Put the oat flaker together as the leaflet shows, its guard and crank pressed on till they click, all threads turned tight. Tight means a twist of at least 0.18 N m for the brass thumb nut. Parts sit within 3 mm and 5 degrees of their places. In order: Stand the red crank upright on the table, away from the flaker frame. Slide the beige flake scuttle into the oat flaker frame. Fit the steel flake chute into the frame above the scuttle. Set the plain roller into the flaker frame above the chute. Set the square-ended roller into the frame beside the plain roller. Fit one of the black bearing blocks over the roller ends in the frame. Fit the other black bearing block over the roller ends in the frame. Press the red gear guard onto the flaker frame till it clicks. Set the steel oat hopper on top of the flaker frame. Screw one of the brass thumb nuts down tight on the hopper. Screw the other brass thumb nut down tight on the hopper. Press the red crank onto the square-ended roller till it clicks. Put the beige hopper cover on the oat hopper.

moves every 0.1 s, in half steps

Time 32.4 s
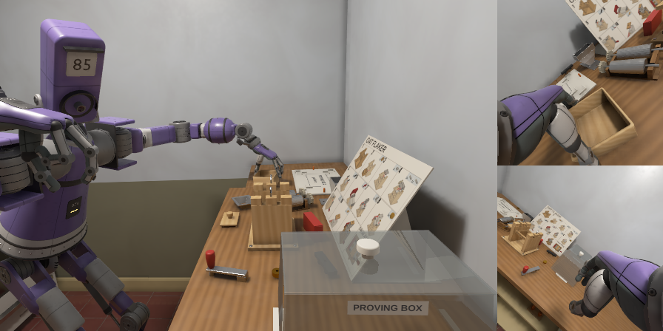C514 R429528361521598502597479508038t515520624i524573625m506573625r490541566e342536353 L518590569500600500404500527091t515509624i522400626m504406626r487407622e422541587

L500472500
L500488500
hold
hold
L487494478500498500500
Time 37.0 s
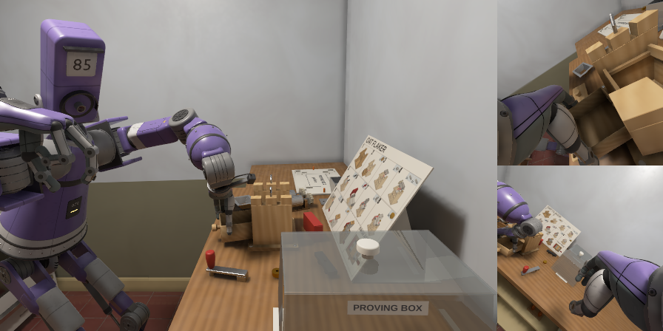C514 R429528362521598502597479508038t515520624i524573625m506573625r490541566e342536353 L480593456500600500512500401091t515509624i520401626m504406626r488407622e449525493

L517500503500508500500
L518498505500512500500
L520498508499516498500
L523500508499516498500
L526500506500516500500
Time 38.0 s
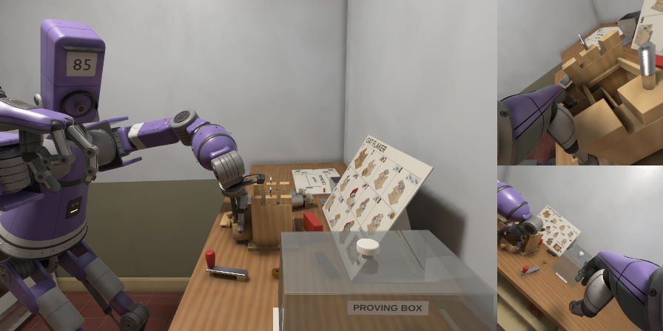C514 R429528361521598502597479508038t515520624i524573625m506573625r490541566e342536353 L490594459501600500495500400092t515510623i521401626m504407626r488408622e450526494

L503508498
hold
hold
hold
L502500499500500500500
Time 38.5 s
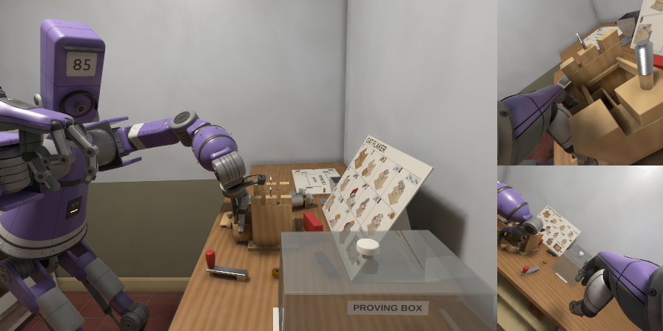C514 R429528362521598502597479508038t515520624i524573625m506573625r490541566e342536353 L491595459501600499495499400092t513511623i521401626m504407626r487407622e450527494

hold
hold
Lt502467504i499517502m500511499
L500500500500500500500
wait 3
Lt502468505i499516503r501502500
Lt501485503i499507502m500505500r501501500
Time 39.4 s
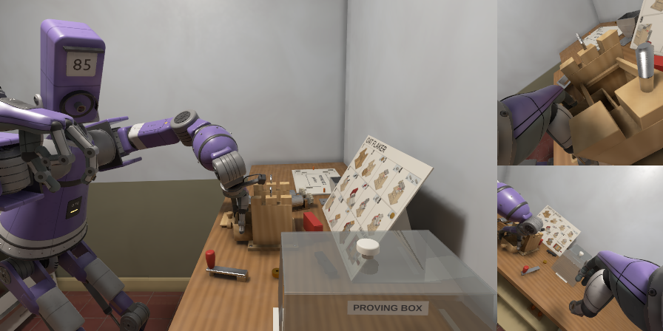C514 R429528361521598502597479508038t515520624i524573625m506573625r490541566e342536353 L491595459501600499495499400093t514512623i521401626m504407626r487408622e450526494

Lt500499500i500499500m500499500r500499500
Lt500500499i500498499
Lt499501499i500498499m500498500r500498500
Lt499502499i500497499m500498500r500498500
Lt500503498i500496498m500496500r500496500
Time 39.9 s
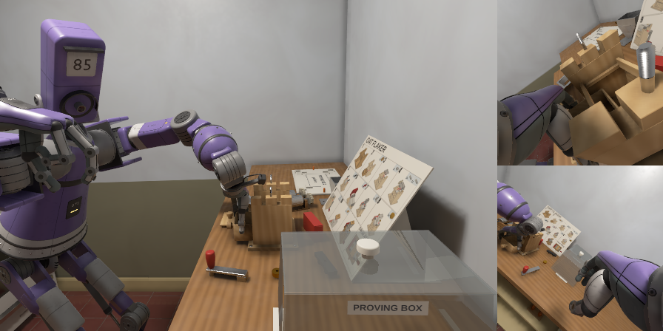C514 R429528362521598502597479508038t515520624i524573625m506573625r490541566e342536353 L491595459501600499495499400096t514514622i520400626m504405626r487405622e450526494

Lt501506497i501490496m500490500r500491500
Lt501504498i501489494m500486497r500485498
Lt501501500i501489494r500488497
Lt500498502i500497498
L488502501
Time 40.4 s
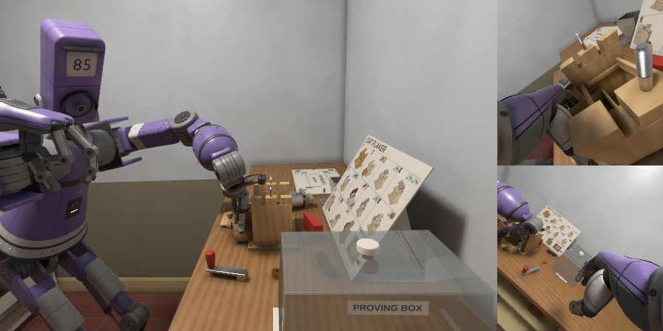C514 R429528361521598502597479508038t515520624i524573625m506573625r490541566e342536353 L491595459501600499495499400096t515518620i521388620m504390623r487389619e450526494

L468504500501500502500
L450504501
L441502502
L436502496
L438502485
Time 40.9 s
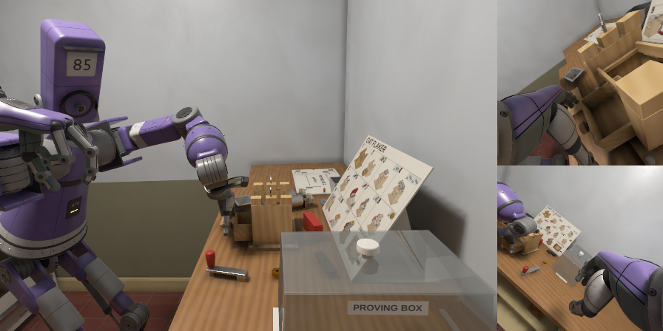C514 R429528361521598502597479508038t515520624i524573625m506573625r490541566e342536353 L478595459501600499495499400096t515517621i521390621m504390623r487389619e451523499

L451504466e490496475
L469504449e483504448
L490504444
L508504445
Re500498500 L533502460e487540458
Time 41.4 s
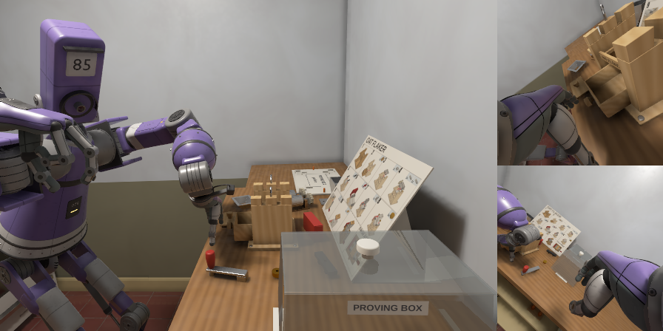C514 R429528361521598502597479508038t515520624i524573625m506573625r490541566e342536353 L472596447500600499495499400096t515517621i521390621m504390623r487389619e447526487

L551500479e494548470
L562500491e493548476
L563500495e487542470
L554500497e483542465
L541500496e478532464
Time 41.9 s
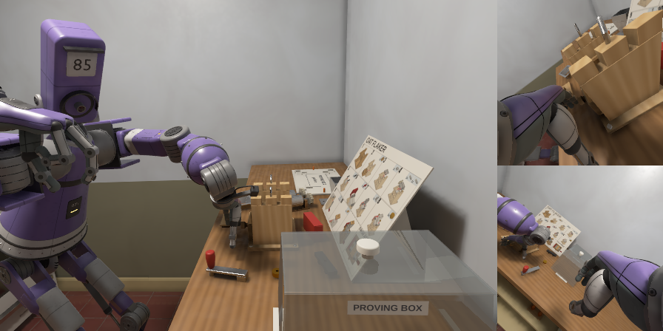C514 R429528361521598502597479508038t515520624i524573625m506573625r490541566e341535353 L486596444499600499495499400096t515517621i521389621m504390623r487389619e444538479

L528502498500500497500
hold
L491494501
L471488503i502501501
L461470503
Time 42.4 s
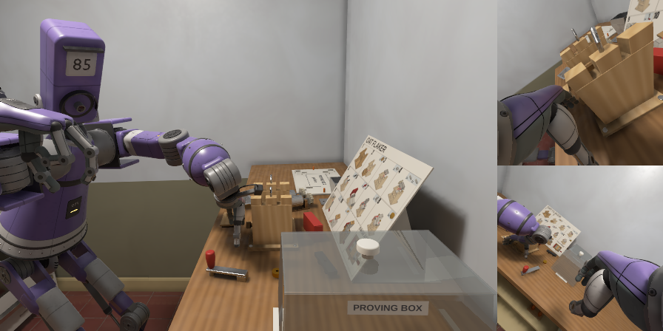C514 R429528361521598502597479508038t515520624i524573625m506573625r490541566e341535353 L487595444501600500495500400096t515517621i521389622m504390623r487389619e444538479

L461452503e516450530
L470442502e505440518
Re500502500 L481444504e497444510
L491460504e497462502
L497482502
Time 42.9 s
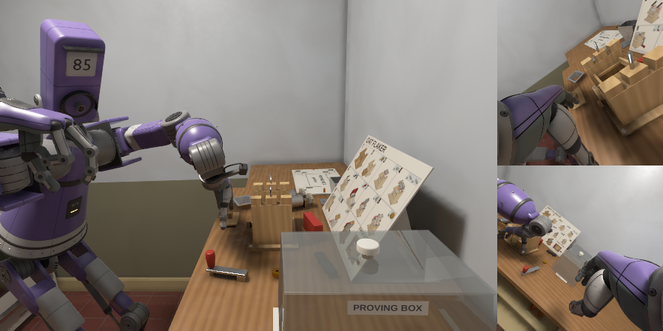C514 R429528361521598502597479508038t515520624i524573625m506573625r490541566e341536353 L480582444501600499495500400096t515517621i522390622m504390623r487389619e446525485

L499498498
hold
hold
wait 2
Lt501499500m501500500r500502501
Lt501498501i501502501m501501501r500521501
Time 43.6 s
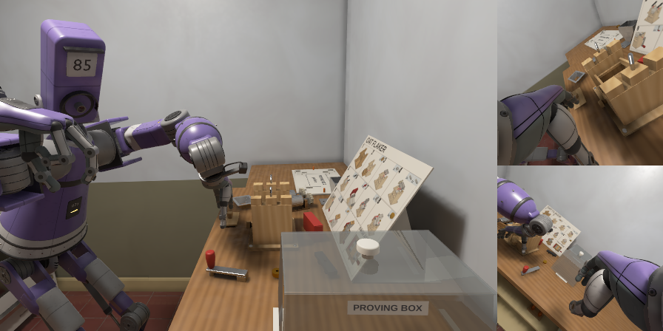C514 R429528361521598502597479508038t515520624i524573625m506573625r490541566e342536353 L480582444501600499495500400096t515516621i522390622m504390623r487389619e445525484

Lt500497502i502503502m502503502r501558486
Lt500497502i502503502m502503502r502563460
Lt500497501m501503501r503541448
hold
hold
